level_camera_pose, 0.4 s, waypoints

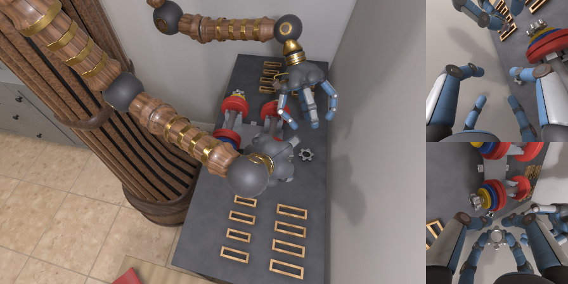R 137 630 359, 39 71 58, 75 -61 24, 43, tips 0 -28 177, 27 0 176, 5 35 178, -36 -5 179. L 256 625 471, 26 69 -68, -96 28 -8, 83, tips 0 52 179, 52 0 179, 0 -51 179, -52 0 179. Base. Camera 1621, -8 84 54, 100 9 0
R534658340539571558575439524043t500500500i500500500m500500500r500500500 L564656368526569432404528492083t500500500i500500500m500500500r500500500 B500500500

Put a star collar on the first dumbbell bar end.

R519658339533574559546433558029m496492497r508505497 L568659362529568433405511471084
